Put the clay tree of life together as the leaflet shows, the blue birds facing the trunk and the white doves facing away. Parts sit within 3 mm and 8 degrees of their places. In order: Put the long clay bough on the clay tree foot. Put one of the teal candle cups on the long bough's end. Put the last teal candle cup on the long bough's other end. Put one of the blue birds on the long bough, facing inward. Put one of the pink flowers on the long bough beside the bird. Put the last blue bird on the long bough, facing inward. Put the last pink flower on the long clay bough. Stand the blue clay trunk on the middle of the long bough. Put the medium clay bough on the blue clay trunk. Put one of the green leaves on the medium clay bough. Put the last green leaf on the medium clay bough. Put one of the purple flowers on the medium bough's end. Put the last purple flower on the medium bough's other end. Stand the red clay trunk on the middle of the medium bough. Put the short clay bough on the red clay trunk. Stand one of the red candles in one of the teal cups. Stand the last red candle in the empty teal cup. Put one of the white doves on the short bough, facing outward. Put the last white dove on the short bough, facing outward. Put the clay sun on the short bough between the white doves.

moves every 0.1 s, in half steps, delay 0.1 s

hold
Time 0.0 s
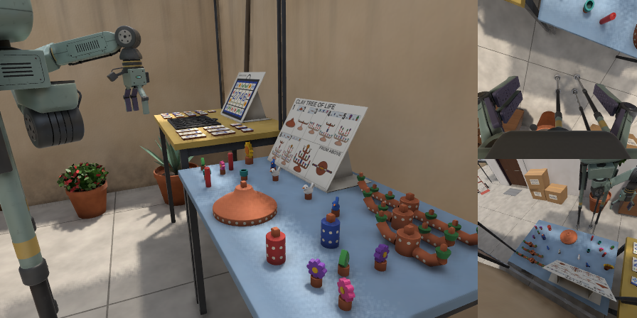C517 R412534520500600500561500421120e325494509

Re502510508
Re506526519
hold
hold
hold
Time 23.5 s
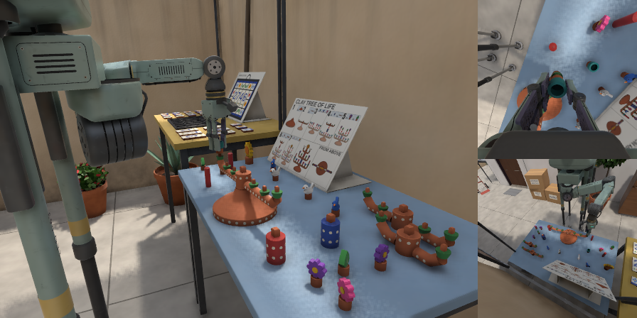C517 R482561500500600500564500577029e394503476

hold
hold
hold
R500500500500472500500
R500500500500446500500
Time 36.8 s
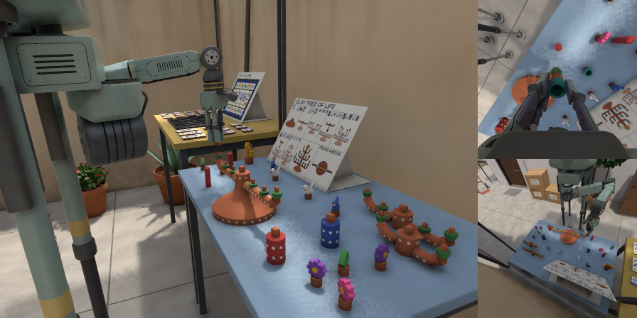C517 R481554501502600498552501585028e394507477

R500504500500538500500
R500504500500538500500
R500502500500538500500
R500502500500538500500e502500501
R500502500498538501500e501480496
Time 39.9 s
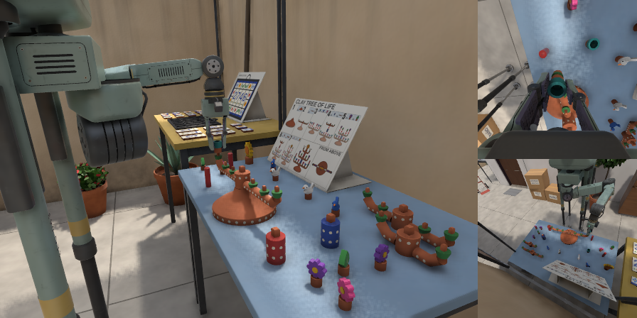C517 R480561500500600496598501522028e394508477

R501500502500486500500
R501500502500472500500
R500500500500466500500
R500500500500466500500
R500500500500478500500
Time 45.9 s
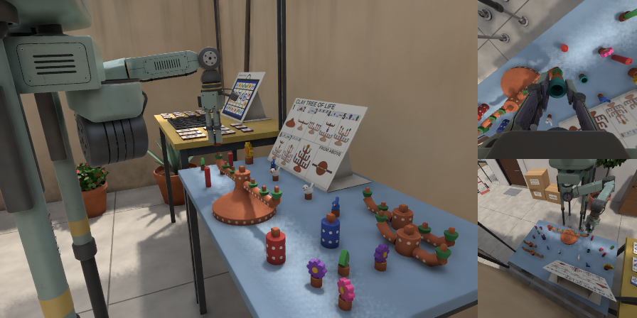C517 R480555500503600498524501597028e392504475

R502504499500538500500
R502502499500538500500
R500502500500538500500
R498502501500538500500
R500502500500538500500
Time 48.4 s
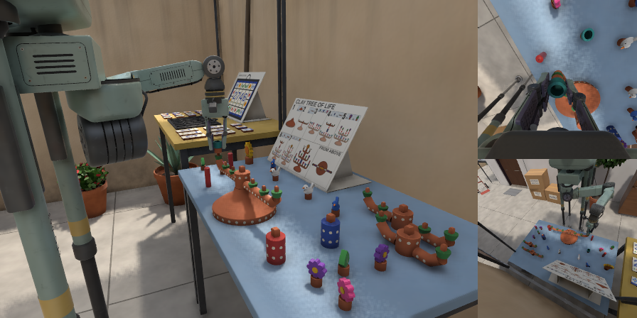C517 R481561500499600497600501496028e395514479

hold
R500500500500486500500
R500500500500470500500
R500500500500464500500
R500500500500466500500
R500500500500480500500
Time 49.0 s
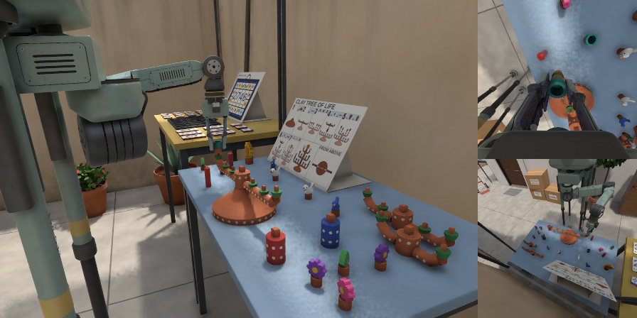C517 R481561500500600497599501513028e395513478

hold
hold
R500500500500486500500
R500500500500470500500
R500500500500464500500
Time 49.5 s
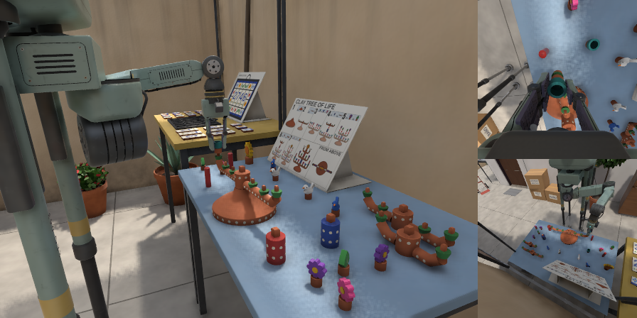C517 R481561500500600496597501523028e394512478

R500500500500466500500
R500500500500480500500
hold
hold
R500500500500486500500
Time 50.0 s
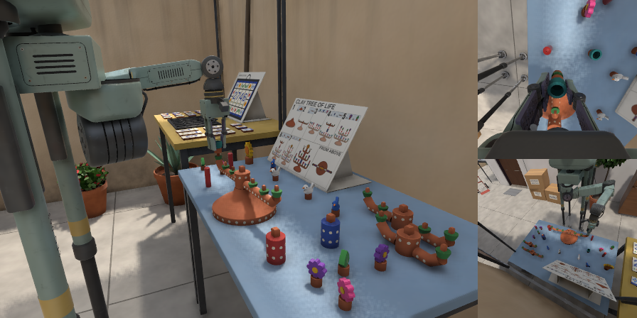C517 R480561500501600497588501547028e394510477

R500500500500470500500
R500500500500464500500
R500502500500468500500
R500502500500480500500
hold
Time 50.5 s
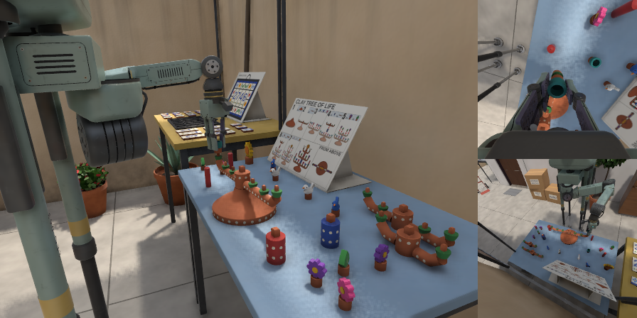C517 R480561500501600497576501565028e393509477

R500500500
hold
R500500500500496500500
R500500500500484500500
R500500500500472500500
R500500500500466500500
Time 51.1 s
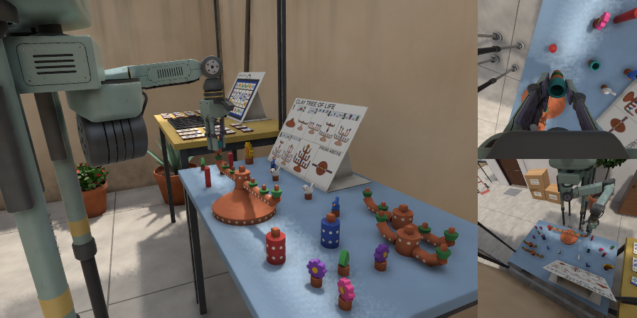C517 R480561500502600497570501571028e393508477

R500500500500468500500
R500500500500480500500
R500500500500492500500
hold
hold
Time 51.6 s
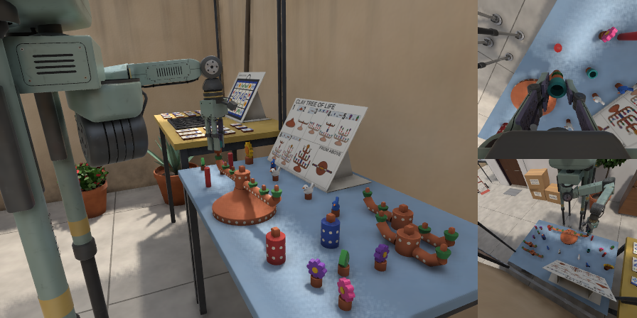C517 R480561500502600497553501585028e393506476

R500500500500486500500
R500500500500472500500
R500500500500464500500
R500500500500466500500
R500500500500480500500
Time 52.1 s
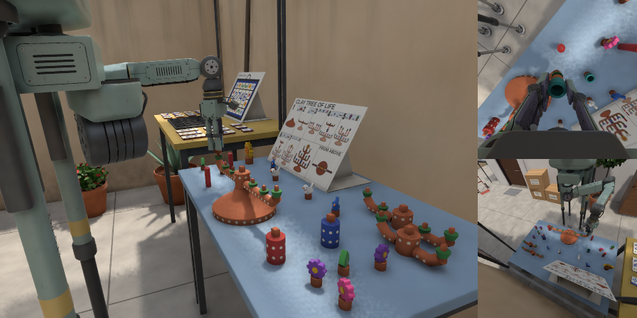C517 R480561500502600498538501592028e393505475

hold
hold
R500500500500484500500
R500500500500470500500
R498500501500464500500
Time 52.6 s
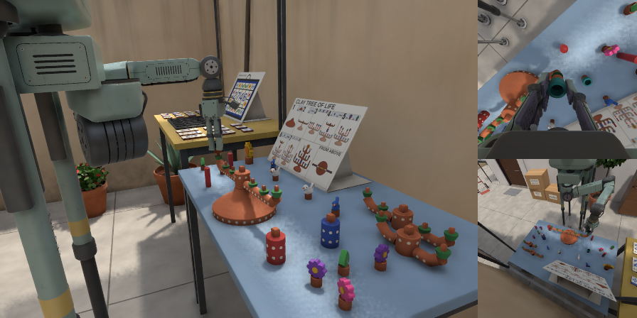C517 R480561500503600498526501597028e392504475

R498500501502468499500
R500500500502480499500
hold
hold
hold
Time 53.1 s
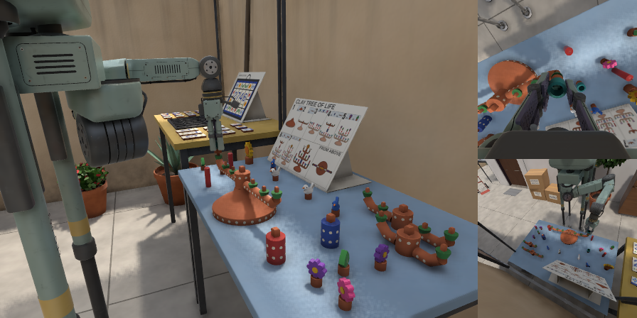C517 R480561500503600499504501600028e392502474

hold
hold
R499500502
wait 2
R498500501500484500500
R498500501500470500500
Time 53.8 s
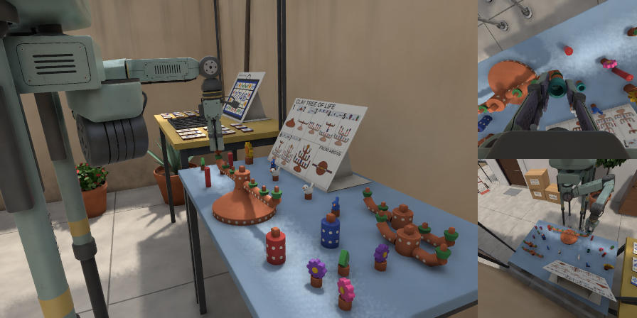C517 R480561500504600499503501600028e392502474

R499500502501464502500
R501500502501466502500
R501500502502478499500
hold
hold
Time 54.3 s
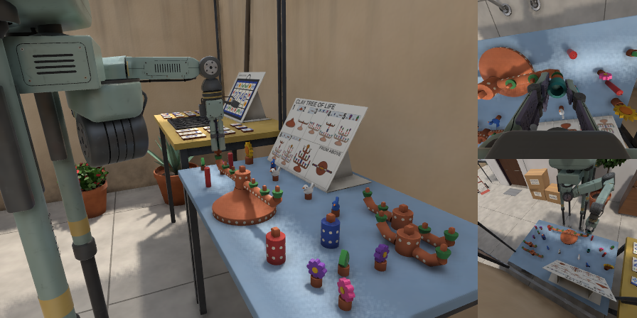C517 R480561500503600500479501598028e392499473

hold
R499504502
R499510502
R501512502
R500510500
R502506499500498500500
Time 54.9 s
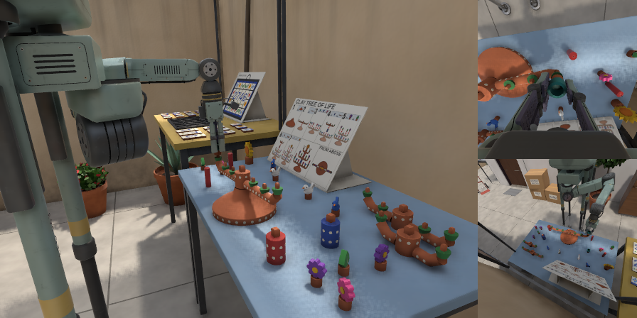C517 R480563501504600500479501598028e392500473

hold
hold
hold
R502486499
R502470499e500498500
R500464500500498500500e501508504
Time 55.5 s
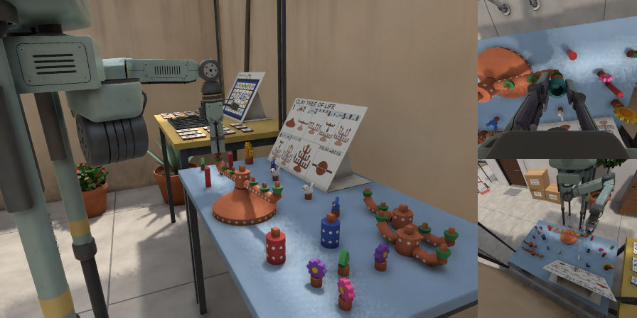C517 R480563500503600500479501598028e392500473

R499470502e501510504
R497480505e501504502
hold
hold
hold
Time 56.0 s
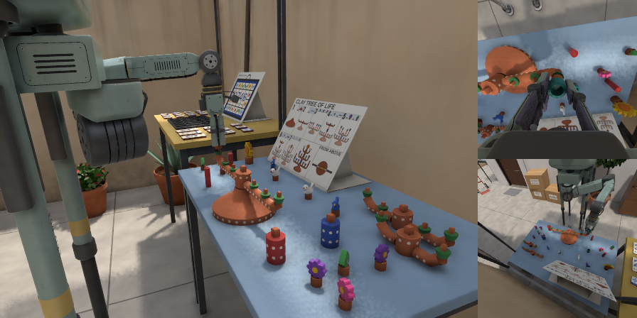C517 R481557499504600499479502598028e392502474

R496506507
R494518508502500501500
R494520508
R497516505502502501500
R499510504502512501500
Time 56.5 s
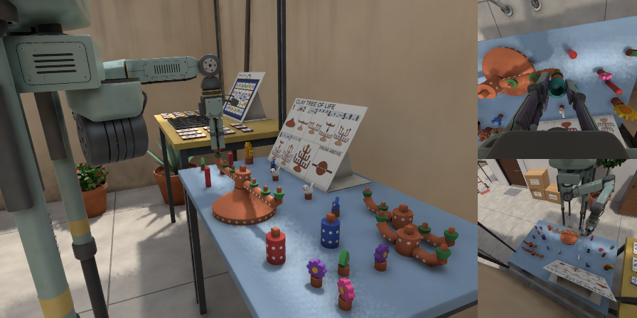C517 R480560500504600499480502598028e392503474

R499506502502524499500
R498502501502530499500
R498500501500530500500
R500500500500520500500
hold
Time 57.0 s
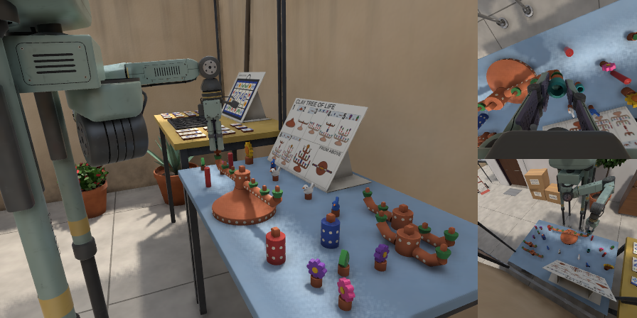C517 R480561501503600499502501600028e391506475

hold
hold
R500502500
R500506500
R500508500
R500506500
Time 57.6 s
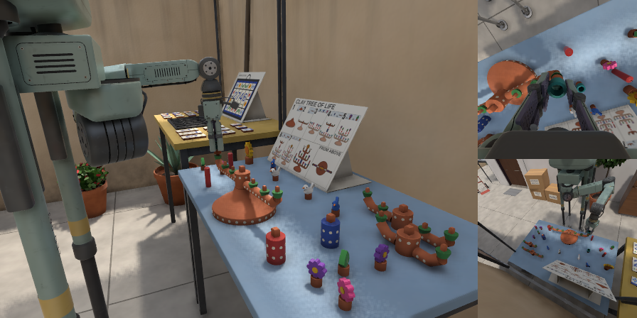C517 R480562501504600499503501600028e391506475

R500504500
hold
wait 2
R500502500
R500504500
R500504500
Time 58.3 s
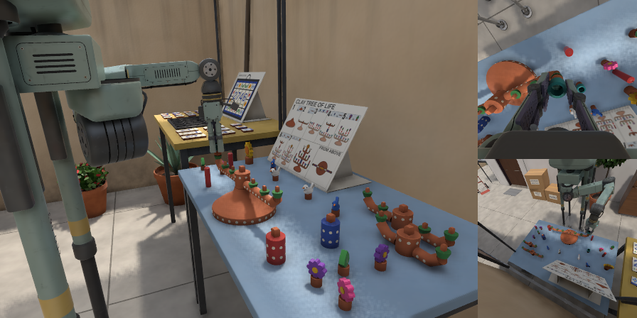C517 R480563501504600499503501600028e391507475

hold
hold
R500500500500500500518
hold
hold
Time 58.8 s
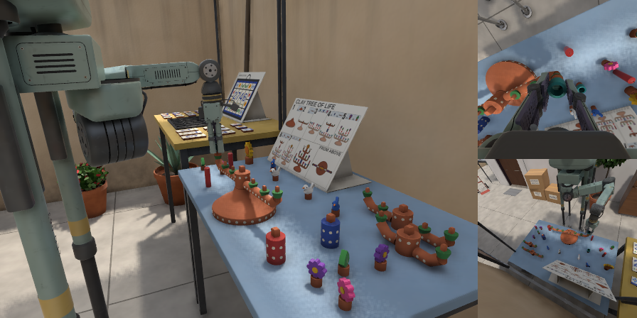C517 R480563501504600499503501600029e391507475

hold
hold
hold
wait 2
R500482500
R502462501
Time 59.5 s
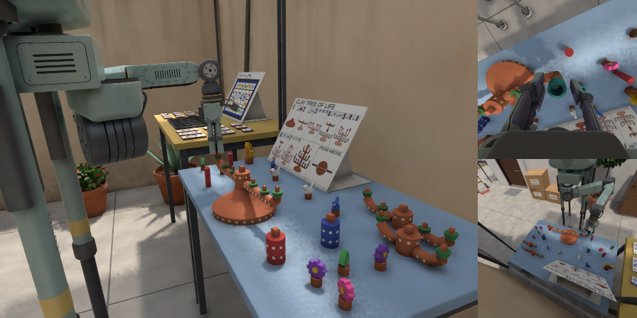C517 R480563501504600499503501600047e391507475

R511442509501496502500
R523436520501488502500
R543466540501478502500
R560504557501472502500
R568536563501468502500
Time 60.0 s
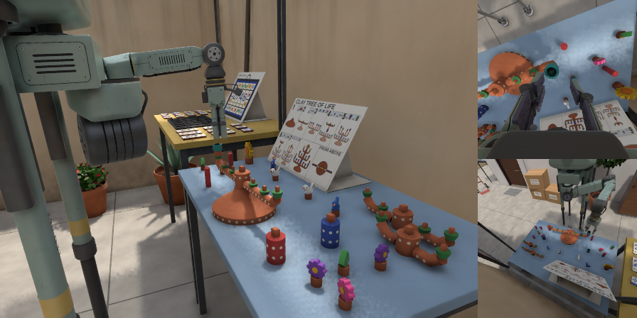C517 R485551505503600500495501600047e398500477

R563552559501466502500
R551568548501466502500
R540582538502468501500
R526588526502472501500
R513582515502480501500
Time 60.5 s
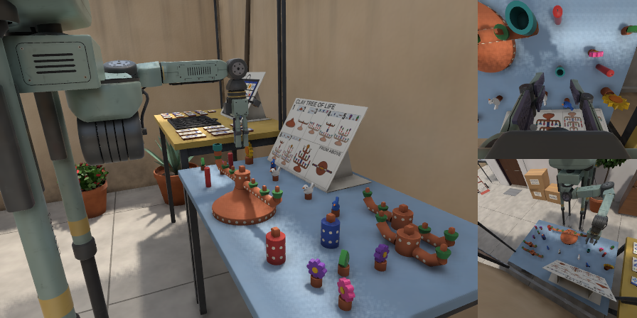C517 R500566519500600499466501594047e416505485

R506564505
R502542501
R500522500
hold
hold
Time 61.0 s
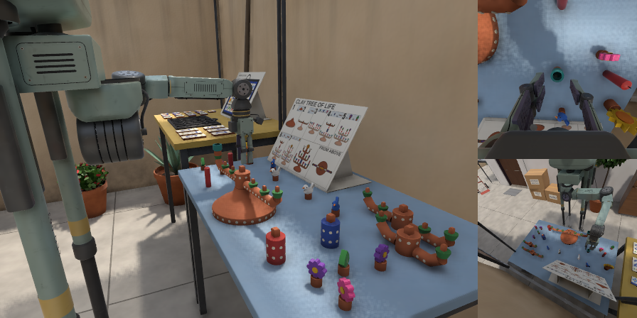C517 R502580521500600500457500591047e418512487

hold
R498522501499500498500
R499544502498498499500
R499556502
R501554502
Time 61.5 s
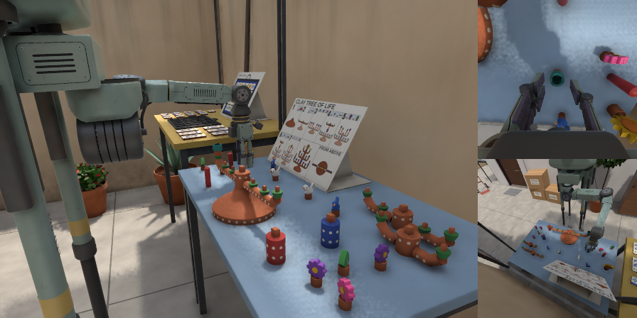C517 R501586521500600499457501590047e418514487

R500544500
R500532500
R500516500
hold
hold
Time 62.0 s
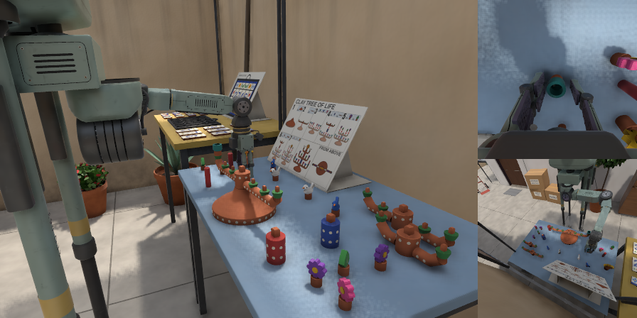C517 R501595521500600499457501590047e418519488

R500500500499500498472
hold
hold
hold
hold
hold
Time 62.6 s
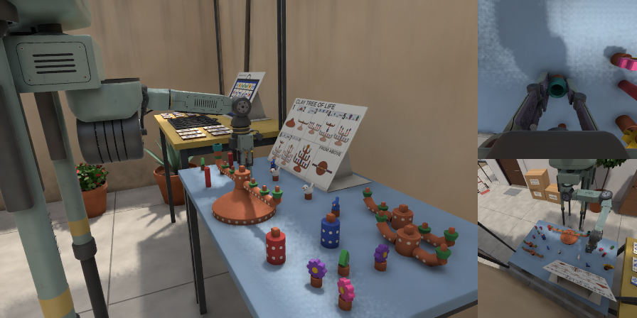C517 R501595521501600499457501590030e418519488

hold
hold
hold
hold
R500478500
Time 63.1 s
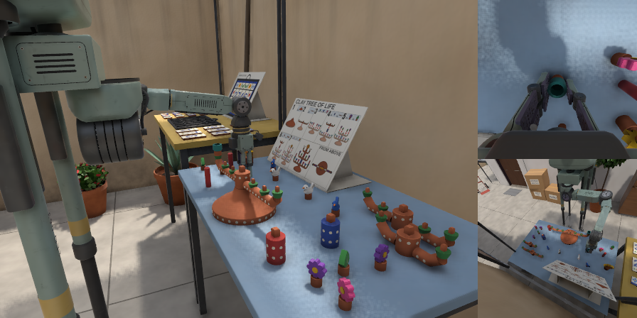C517 R501595521501600499457502590029e418519488

R499452496
R501424483500498500500
R506408465500496500500
R512410440501492502500
R515422423499488502500
